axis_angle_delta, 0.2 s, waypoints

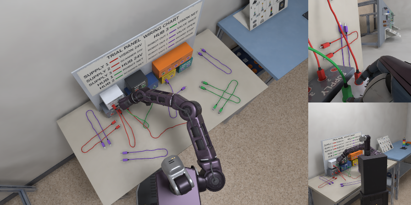R 531 237 173, 53 37 -76, -65 76 -9, 16, tips 14 19 104, 13 60 105, 5 37 59, -9 34 52, -18 33 47. Base. Camera 40 86 1322, 38 -3 -92, -9 -100 -1

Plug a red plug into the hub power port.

position: -1.5 -2.3 1.2; rotation: 0.47 0.58 -0.66 5.1; gripper: 1.6; thumb: -0.1 0.0 0.0; index: 0.0 0.0 0.0; middle: 0.0 0.0 0.3; ring: 0.0 0.0 0.2; little: 0.1 0.0 0.1
base: 0.0 0.0 0.0
